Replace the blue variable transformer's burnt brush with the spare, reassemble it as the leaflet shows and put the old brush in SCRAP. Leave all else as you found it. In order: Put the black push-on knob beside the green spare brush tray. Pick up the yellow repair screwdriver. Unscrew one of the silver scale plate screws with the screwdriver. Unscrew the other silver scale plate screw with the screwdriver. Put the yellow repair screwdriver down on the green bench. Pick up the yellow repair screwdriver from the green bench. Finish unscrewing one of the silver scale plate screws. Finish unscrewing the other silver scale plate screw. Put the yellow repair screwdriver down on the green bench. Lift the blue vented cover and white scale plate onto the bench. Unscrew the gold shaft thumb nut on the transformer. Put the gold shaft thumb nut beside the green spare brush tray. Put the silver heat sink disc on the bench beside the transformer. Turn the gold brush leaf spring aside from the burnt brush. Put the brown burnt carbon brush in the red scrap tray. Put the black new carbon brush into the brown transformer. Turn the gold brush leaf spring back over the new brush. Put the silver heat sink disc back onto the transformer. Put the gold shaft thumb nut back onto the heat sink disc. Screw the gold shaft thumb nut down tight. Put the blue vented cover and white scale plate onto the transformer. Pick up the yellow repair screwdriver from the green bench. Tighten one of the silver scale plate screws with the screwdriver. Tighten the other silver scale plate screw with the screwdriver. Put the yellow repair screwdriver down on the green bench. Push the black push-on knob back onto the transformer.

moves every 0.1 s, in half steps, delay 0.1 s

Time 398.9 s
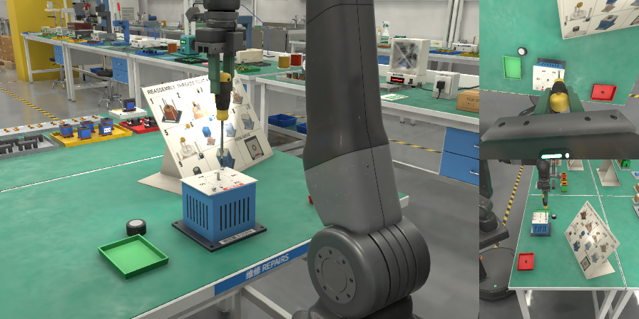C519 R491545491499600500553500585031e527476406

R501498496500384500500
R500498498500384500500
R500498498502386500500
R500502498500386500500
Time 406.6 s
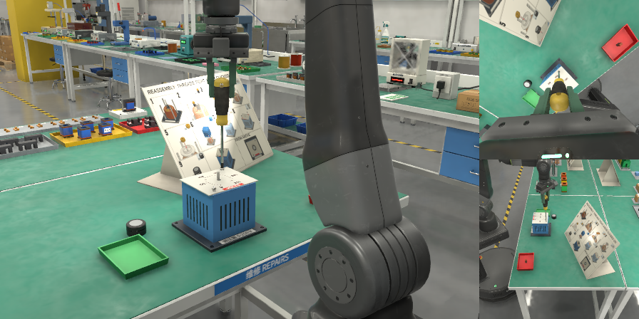C519 R491548491500600500599500490031e527476406

R502502500500622502500
R502502498502622500500
R500502498502622500500
R500502498502622500500
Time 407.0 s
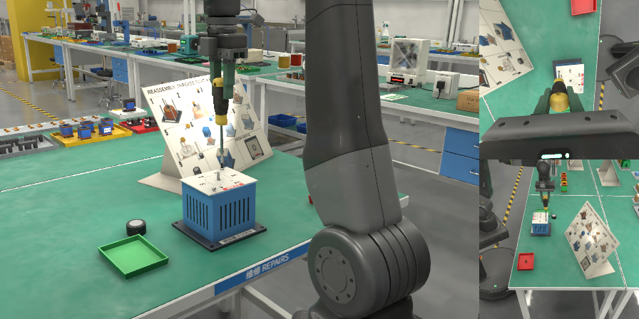C519 R491548491500600500554500416031e527477407

R500502498502622500500
R500502498502622500500
R500502498500616500500
R500502500500590500500
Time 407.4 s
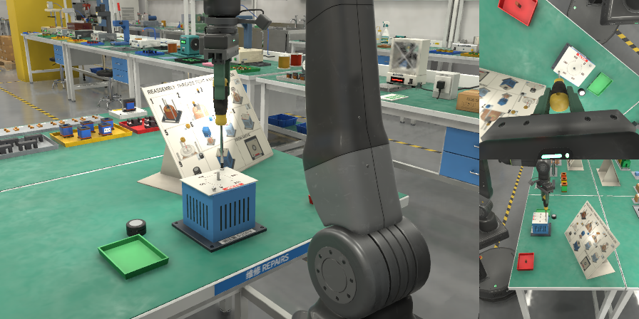C519 R491548491500600500469500405031e527476406

R500500498500560500500
R500494498
R500486498502494500500
R500484498502446498500
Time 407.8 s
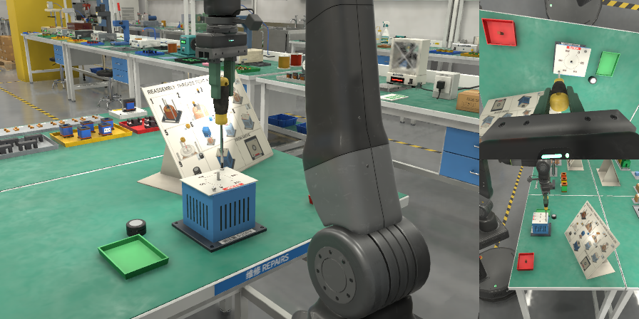C519 R491547491499600500438499421031e527476406

R500488498500408498500
R500492498500390500500
R502496498500386500500
R502498498500386500500
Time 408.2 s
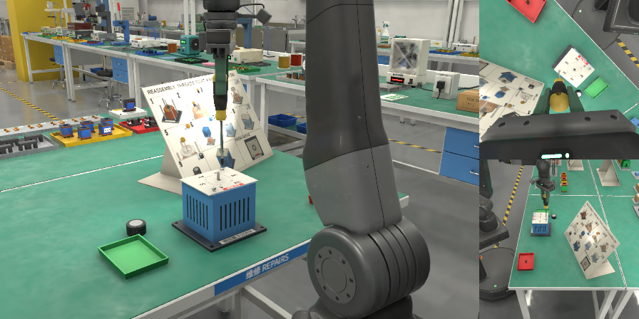C519 R491545491500600500502500400031e527476406

R500498498500386500500
R498498498500386500500
R498498498500386500500
R500498498500386500500
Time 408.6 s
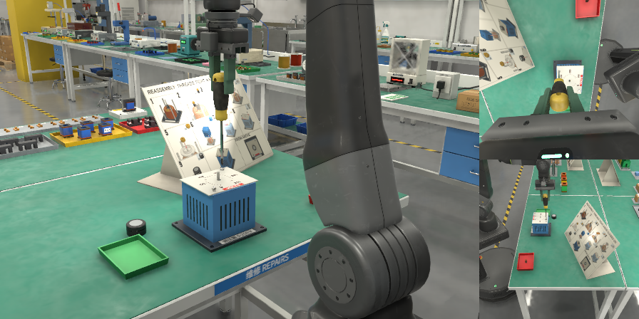C519 R491545491500600500576500435031e527476406

R500498498500384500500
R500498498500384500500
R500500498500386500500
R500498498500386500500
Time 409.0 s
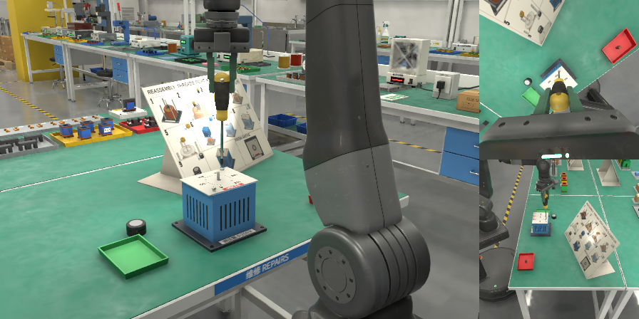C519 R491545491500600500599500516031e527476406

R498498498502386500500
R498498498502386500500
R501498496502386498500
R501498496500384498500
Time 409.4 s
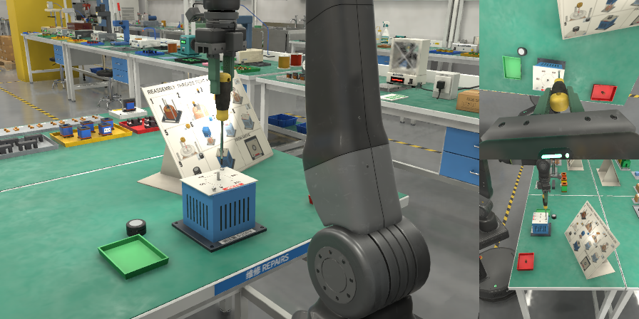C519 R491545491500600500553500585031e527476406

R501498496500384500500
R500498498500386500500
R501500496502386500500
R501502496502386500500
